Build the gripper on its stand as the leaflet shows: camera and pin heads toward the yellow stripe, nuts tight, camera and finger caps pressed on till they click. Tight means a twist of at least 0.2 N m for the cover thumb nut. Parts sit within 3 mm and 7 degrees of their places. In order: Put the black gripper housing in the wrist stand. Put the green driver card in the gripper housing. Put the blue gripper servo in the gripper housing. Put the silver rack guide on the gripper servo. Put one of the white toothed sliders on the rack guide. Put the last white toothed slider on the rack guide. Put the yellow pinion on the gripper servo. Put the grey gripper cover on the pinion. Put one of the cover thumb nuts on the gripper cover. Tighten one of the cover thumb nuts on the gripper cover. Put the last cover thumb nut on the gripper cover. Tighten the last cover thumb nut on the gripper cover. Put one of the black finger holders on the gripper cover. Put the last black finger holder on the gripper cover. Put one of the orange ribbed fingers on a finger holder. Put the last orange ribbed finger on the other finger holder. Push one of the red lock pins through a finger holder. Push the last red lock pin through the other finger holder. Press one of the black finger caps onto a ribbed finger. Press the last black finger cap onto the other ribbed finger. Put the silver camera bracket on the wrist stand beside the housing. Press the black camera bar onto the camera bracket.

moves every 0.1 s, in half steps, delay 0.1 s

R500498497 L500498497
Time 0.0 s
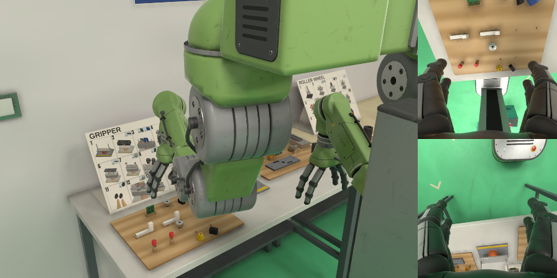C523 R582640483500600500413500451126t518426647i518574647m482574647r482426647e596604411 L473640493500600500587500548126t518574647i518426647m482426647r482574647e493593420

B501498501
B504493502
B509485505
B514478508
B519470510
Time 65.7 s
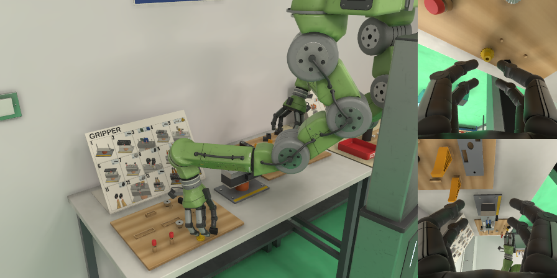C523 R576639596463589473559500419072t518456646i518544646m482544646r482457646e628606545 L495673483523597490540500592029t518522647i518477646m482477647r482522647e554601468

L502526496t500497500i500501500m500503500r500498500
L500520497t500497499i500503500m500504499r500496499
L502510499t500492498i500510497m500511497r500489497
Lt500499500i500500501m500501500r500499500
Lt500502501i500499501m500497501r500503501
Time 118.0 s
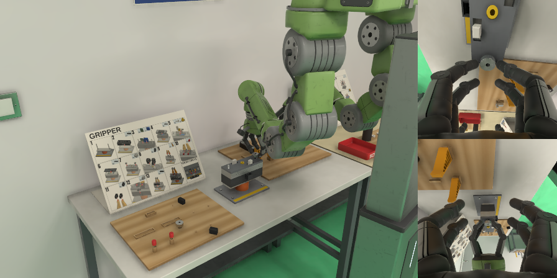C523 R576639596464589473560500420072t519456646i518544646m482544646r482456646e628606545 L547650576512598516421500561027t518521646i518478647m482479646r482522646e555607493

L487500502501380502500
L487500500501380502500
L488498497500380500500
L486498495502380499500
L487500492500378500500
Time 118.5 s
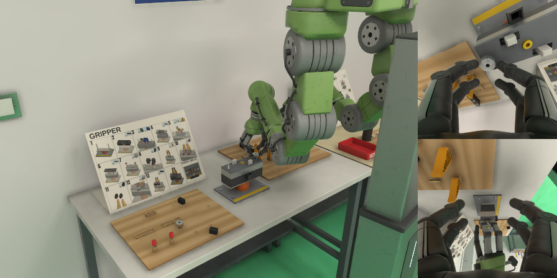C523 R576639596464589473560500420072t519456646i518544646m482544646r482456646e628606545 L542650576492598519408500460027t518521646i518478647m482479646r482522646e558610491

L490500490500378500500
L493498488500380500500
L495500484500380500500
L495500484500380500500
L498502484500384500500
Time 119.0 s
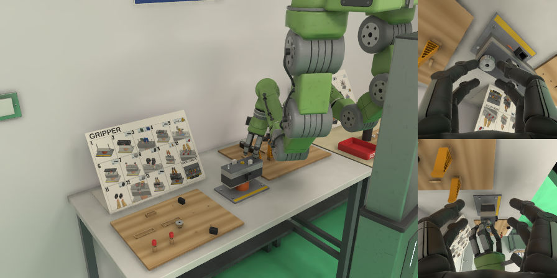C523 R576639596464589473560500420072t519456646i518544646m482544646r482456646e628606545 L540651573480598502491500400027t518521646i518478647m482479646r482522646e559608497

L502500486500402500500
L504500489498426501500
L502500493500458500500
hold
L499498496500498500500
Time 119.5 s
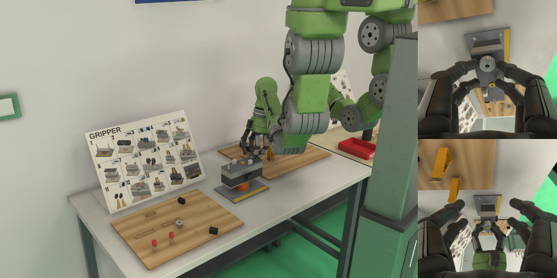C523 R576640596464589473560500420072t519456646i518544646m482544646r482456646e628606545 L541651571482598491546500411027t518521646i518478647m482479646r482522646e558607502

hold
hold
Lt500498500i500503500m500502500r500498500
L502502499t500496500i500505500m500505500r500495500
Lt500496500i500505500
L500500497t500496500i500500499m500505500r500495500
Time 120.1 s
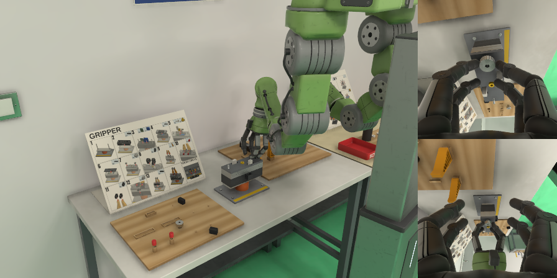C523 R576640596464589473560500420072t519456646i518544646m482544646r482456646e628606545 L541651571482598490546500411022t518519646i518481647m482483646r482518646e558607502

Lt500501500i500499500m500505500r500495500
Lm500505500r500495500
Lm500505500r500495500
L499500498500504500500t500493498i500510497m500508497r500492497
L498500501500526500500t500479492i500529487m500526486r500474486
